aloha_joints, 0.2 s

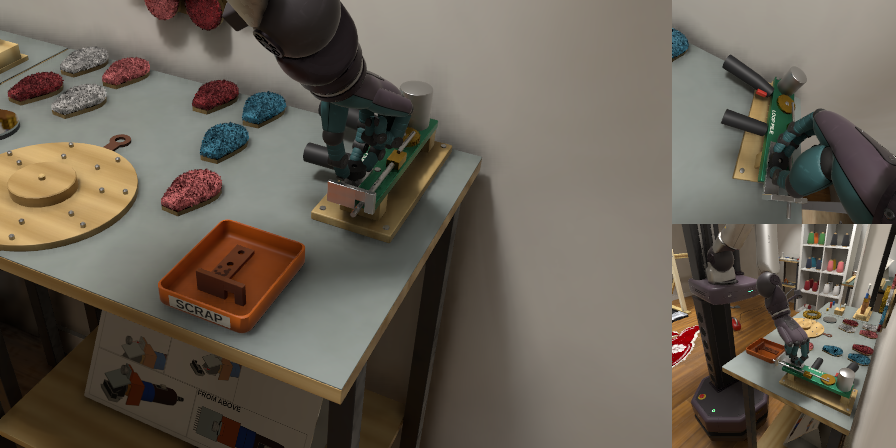R joints -11 45 -30 103 -79 -21 86, 600 -79 79, 0 1 -100, 100 -6 0, 18, tips 15 29 124, 24 61 125, 7 63 125, -10 42 57, -22 41 52. Torso joints 713. Base. Camera 24 -483 519, 64 48 -60, 62 -79 4
[-0.193, 0.791, -0.519, 1.804, -1.382, -0.375, 1.502, 0.19, 0.015, 0.029, 0.124, 0.024, 0.061, 0.125, 0.007, 0.063, 0.125, -0.010, 0.042, 0.057, -0.022, 0.041, 0.052, 0.713, 0.000, 0.000, 0.000]

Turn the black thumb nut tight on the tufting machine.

[-0.158, 0.745, -0.350, 1.816, -1.432, -0.015, 1.810, 0.03, 0.016, 0.044, 0.119, 0.022, 0.054, 0.122, 0.006, 0.054, 0.122, -0.010, 0.042, 0.057, -0.021, 0.042, 0.051, 0.713, 0.000, 0.000, 0.000]
